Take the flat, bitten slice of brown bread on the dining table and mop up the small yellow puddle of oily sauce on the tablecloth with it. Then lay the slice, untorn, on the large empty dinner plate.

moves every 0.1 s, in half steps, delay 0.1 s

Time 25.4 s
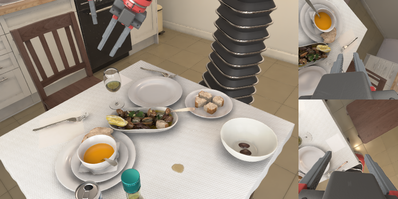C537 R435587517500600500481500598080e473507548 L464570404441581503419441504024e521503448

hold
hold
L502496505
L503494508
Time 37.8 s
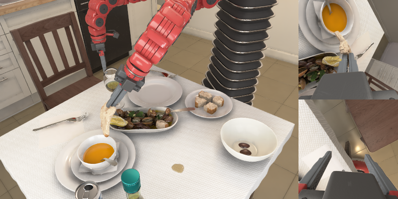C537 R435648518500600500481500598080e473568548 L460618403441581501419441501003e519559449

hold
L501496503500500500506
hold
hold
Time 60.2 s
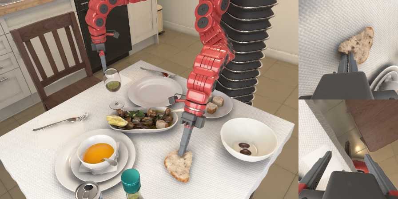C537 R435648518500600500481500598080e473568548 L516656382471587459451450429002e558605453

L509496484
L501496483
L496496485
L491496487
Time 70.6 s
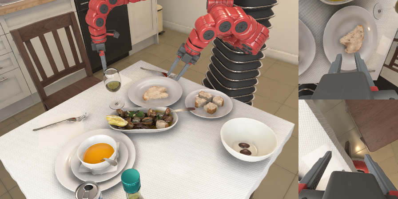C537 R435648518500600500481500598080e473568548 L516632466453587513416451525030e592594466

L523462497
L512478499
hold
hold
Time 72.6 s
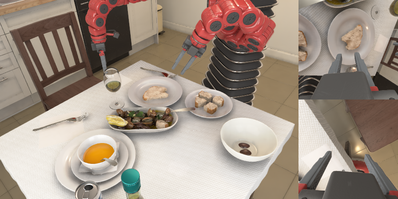C537 R435648518500600500481500598080e473569548 L520626465453587514416451525030e595588464

done
